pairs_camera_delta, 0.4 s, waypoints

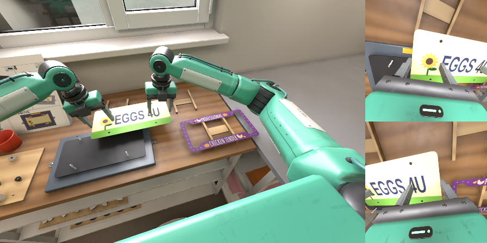R -96 -51 622, -15 69 71, 95 -9 29, 73. L -319 -2 578, 16 61 78, 95 -32 6, 74. Base. Head -16 48. Camera 521, 0 -67 -75

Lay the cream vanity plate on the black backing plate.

R: position x=-106 y=+67 z=-57 rotation rx=-0.3 ry=-1.2 rz=-0.2 grip=-2 | L: position x=-97 y=+68 z=-57 rotation rx=-0.1 ry=+0.4 rz=-1.0 grip=-2 | head pan=-0.1 tilt=+0.0
